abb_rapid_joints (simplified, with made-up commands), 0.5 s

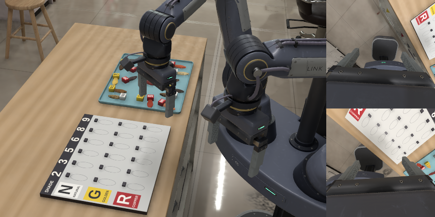R joints -8 6 4 102 -21 77 16, 387 -222 1068, 0 0 -100, 1 -100 0, 110. L joints -32 19 -5 78 -16 92 28, 432 109 1153, 0 0 -100, 0 -100 0, 110. Torso joints 493. Camera 952 540 1748, -49 -63 -59, -80 59 3
T_ROB_R: MoveAbsJ [-7.9,6.0,3.8,101.9,-20.5,77.2,16.5], v10, fine, tool0;
T_ROB_R: g_MoveTo 110.0;
T_ROB_L: MoveAbsJ [-32.4,19.4,-5.5,77.6,-16.0,92.4,27.7], v10, fine, tool0;
T_ROB_L: g_MoveTo 110.0;
Set_torso [492.9];

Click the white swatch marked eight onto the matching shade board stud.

T_ROB_R: MoveAbsJ [2.3,-0.2,-4.2,106.1,-20.8,72.6,-13.0], v300, fine, tool0;
T_ROB_R: g_MoveTo 54.7;
